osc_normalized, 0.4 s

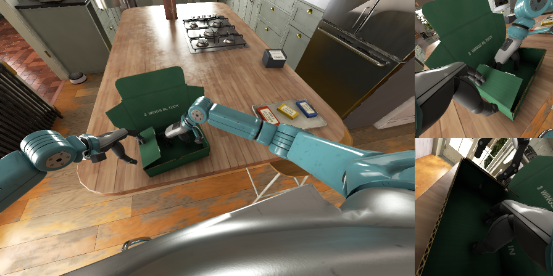R 466 -11 937, -1 0 -100, 39 92 0, 63, tips 15 8 124, 21 91 125, 4 81 124. L 423 128 1023, -13 -34 -93, -92 38 -1, 63, tips 16 -9 125, 21 -87 126, 4 -87 124. Base. Head -18 55. Camera 99 -22 1474, 55 -18 -82, -31 -95 0

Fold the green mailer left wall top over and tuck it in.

[0.000, 0.000, 0.000, 0.000, 0.000, 0.000, -0.01, 0.000, 0.000, 0.000, 0.000, 0.000, 0.000, 0.000, 0.000, 0.000, 0.012, 0.000, -0.020, 0.037, -0.113, -0.247, -0.39, -0.001, 0.022, -0.002, -0.001, -0.008, -0.003, 0.000, 0.000, 0.000, 0.000, 0.000, 0.000, 0.000, 0.000]
